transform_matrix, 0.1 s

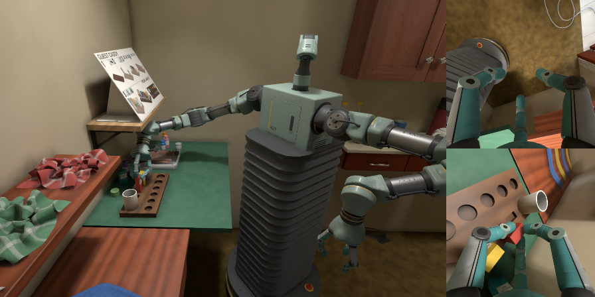R 616 -353 909, 43 64 -64, 90 -20 40, 17, tips 0 -19 147, 11 7 144, -16 9 147. L 245 416 905, 0 0 -100, 50 87 0, 60, tips 0 38 146, 33 -19 146, -33 -19 146. Base. Camera 857 648 1511, -52 -74 -43, -82 57 4
right matrix: -0.126 0.895 0.427 0.616 0.742 -0.201 0.640 -0.353 0.659 0.397 -0.639 0.909; gripper: 0.017; thumb: 0.000 -0.019 0.147; index: 0.011 0.007 0.144; middle: -0.016 0.009 0.147
left matrix: -0.867 0.497 -0.001 0.245 0.497 0.867 -0.001 0.416 0.000 -0.001 -1.000 0.905; gripper: 0.060; thumb: 0.000 0.038 0.146; index: 0.033 -0.019 0.146; middle: -0.033 -0.019 0.146
base: 0.000 0.000 0.000

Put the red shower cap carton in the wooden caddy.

right matrix: -0.125 0.895 0.427 0.616 0.742 -0.202 0.640 -0.353 0.659 0.397 -0.639 0.905; gripper: 0.002; thumb: 0.000 -0.014 0.144; middle: -0.012 0.003 0.145
left matrix: -0.867 0.497 0.000 0.245 0.497 0.867 -0.002 0.416 -0.001 -0.002 -1.000 0.905
